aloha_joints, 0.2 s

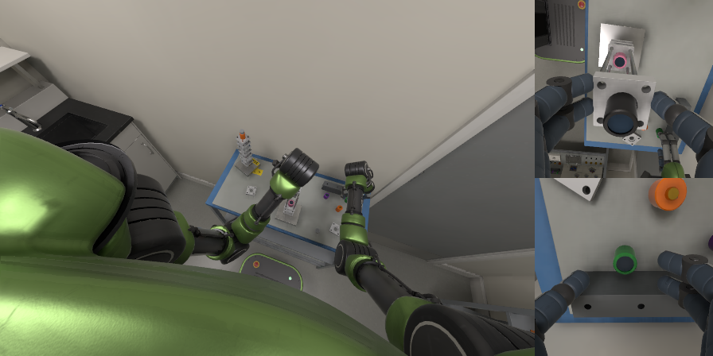R joints -4 18 76 -40 -92 -93, 580 -255 75, 0 0 -100, -9 100 0, 58, tips 0 -39 145, 12 37 146, -12 36 146. L joints -36 7 135 -24 -106 -157, 417 35 315, 0 1 -100, 100 3 0, 46, tips 0 31 145, 12 -32 147, -12 -32 147. Torso joints 772. Base. Camera 96 22 910, 46 17 -87, 34 -94 0
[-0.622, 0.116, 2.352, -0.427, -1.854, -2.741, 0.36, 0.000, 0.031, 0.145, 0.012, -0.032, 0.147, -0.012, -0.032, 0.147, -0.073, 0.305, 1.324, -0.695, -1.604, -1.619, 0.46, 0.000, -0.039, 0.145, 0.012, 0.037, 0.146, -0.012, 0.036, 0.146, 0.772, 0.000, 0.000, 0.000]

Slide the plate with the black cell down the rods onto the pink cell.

[-0.643, 0.109, 2.355, -0.413, -1.852, -2.734, 0.25, 0.000, 0.022, 0.144, 0.012, -0.024, 0.146, -0.012, -0.025, 0.146, -0.073, 0.306, 1.322, -0.695, -1.604, -1.618, 0.46, 0.000, -0.039, 0.145, 0.012, 0.037, 0.146, -0.012, 0.037, 0.147, 0.772, 0.000, 0.000, 0.000]
